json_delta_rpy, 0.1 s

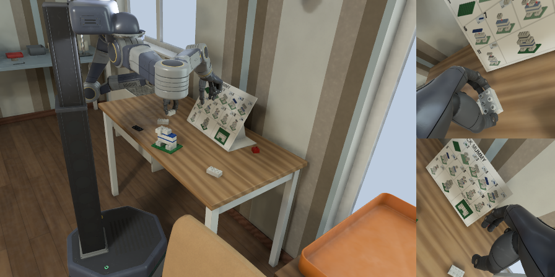R 402 -178 322, 0 0 -100, 82 57 0, 53, tips 15 13 124, 24 81 125, 6 81 125, -10 40 66, -21 39 60. L 359 202 121, 0 0 -100, -85 -52 0, 42, tips 15 -19 124, 24 -76 126, 6 -76 125, -10 -43 56, -22 -42 51. Base. Camera -90 -1272 765, 37 80 -46, 92 -39 6

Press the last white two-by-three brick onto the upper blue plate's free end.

{"right": {"position": {"x": 0.3, "y": -0.1, "z": -0.1}}, "left": {"position": {"x": -9.3, "y": -24.6, "z": 2.4}, "rotation": {"roll": 0.2, "pitch": 0.1, "yaw": 0.3}, "grip": 0.29}}
